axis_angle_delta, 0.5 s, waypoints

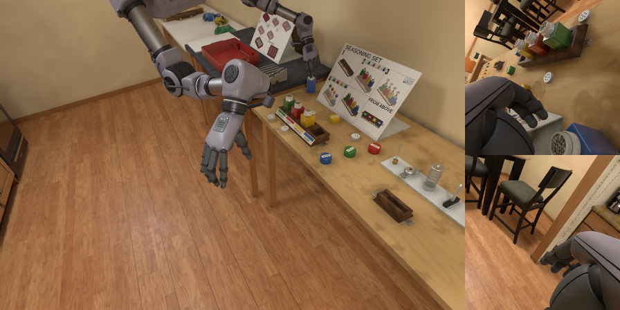R 576 -420 323, 13 -4 -99, -2 -100 3, 96, tips 15 -12 123, 26 105 124, 5 106 125, -16 106 122, -40 102 103. L 335 549 116, 30 14 -94, -42 91 0, 68, tips 15 -5 125, 24 -88 125, 5 -88 126, -11 -40 66, -27 -38 59. Base. Camera 935 -798 809, -53 55 -64, 79 60 -13

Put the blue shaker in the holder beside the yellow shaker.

right position: 0.0 0.0 0.0
left position: -0.1 -0.1 -2.5; rotation: 0.27 0.06 0.96 0.5; gripper: 5.9; thumb: 0.0 -0.4 0.0; index: 0.0 0.6 0.0; middle: 0.0 0.6 0.0; ring: 0.0 0.0 0.0; little: 0.0 0.0 0.0
base: 0.0 0.0 0.0
